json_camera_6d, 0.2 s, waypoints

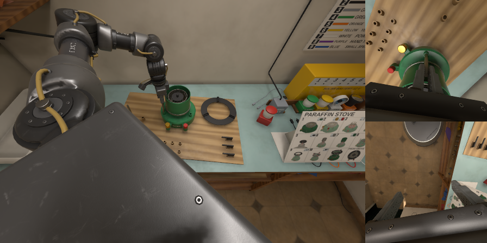R 423 209 262, 0 57 82, -31 -78 54, 110. L -113 -119 788, 0 56 83, -29 -79 54, 9. Base. Head 43 56. Camera 779, 0 -57 -83
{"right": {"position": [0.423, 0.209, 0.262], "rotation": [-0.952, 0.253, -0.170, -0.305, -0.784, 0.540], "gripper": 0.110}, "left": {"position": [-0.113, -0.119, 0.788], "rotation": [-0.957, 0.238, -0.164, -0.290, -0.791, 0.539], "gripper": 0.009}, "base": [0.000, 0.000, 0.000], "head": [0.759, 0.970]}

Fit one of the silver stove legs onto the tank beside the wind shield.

{"right": {"position": [0.423, 0.209, 0.263], "rotation": [-0.948, 0.262, -0.181, -0.319, -0.785, 0.531], "gripper": 0.110}, "left": {"position": [-0.113, -0.118, 0.788], "rotation": [-0.957, 0.237, -0.166, -0.289, -0.790, 0.540], "gripper": 0.021}, "base": [0.001, 0.000, 0.000], "head": [0.755, 0.970]}
